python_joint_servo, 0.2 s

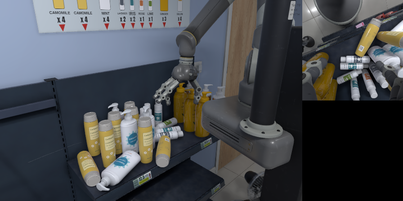R joints 52 26 63 132 -42 44 -58, 444 53 261, 1 8 -100, 17 98 8, 116, tips 0 -74 176, 30 125 157, 0 66 178, -30 124 157. Torso joints 891. Base. Camera -368 568 601, 86 -38 -33, -41 -91 -3
arm.servo_j([0.907, 0.448, 1.103, 2.311, -0.737, 0.768, -1.016])
arm.gripper.move(0.116)
arm.move_thumb(0.000, -0.074, 0.176)
arm.move_index(0.030, 0.125, 0.157)
arm.move_middle(0.000, 0.066, 0.178)
arm.move_ring(-0.030, 0.124, 0.157)
torso.move(0.891)
base.move(0.000, 0.000, 0.000)

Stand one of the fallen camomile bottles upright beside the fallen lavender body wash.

arm.servo_j([0.783, 0.434, 1.116, 2.336, -0.719, 0.743, -0.909])
arm.gripper.move(0.100)
arm.move_thumb(0.000, -0.067, 0.176)
arm.move_middle(0.000, 0.055, 0.178)
